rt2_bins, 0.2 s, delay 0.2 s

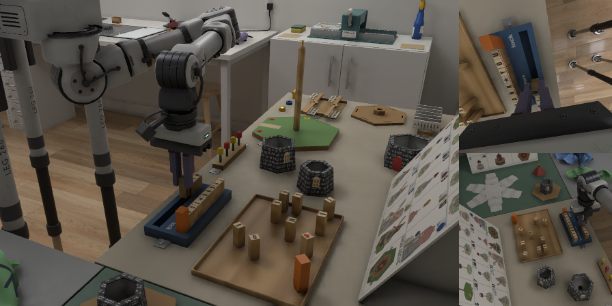R 552 -65 65, 1 0 -100, -100 -3 -1, 15. Camera 987 -705 495, -41 80 -43, 89 46 0

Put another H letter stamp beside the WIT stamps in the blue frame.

0 128 128 122 128 128 128 255
